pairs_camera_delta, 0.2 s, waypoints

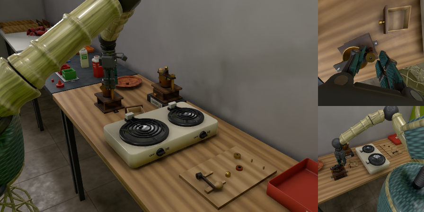R -238 -116 1404, 1 89 45, -10 45 -89, 39. Base. Camera 667, -1 -90 -44

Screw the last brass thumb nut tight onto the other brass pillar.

position x=+60 y=-19 z=-54 rotation rx=+0.0 ry=-12.3 rz=-6.1 | base forward=+1 left=+0 turn_left=+0.0
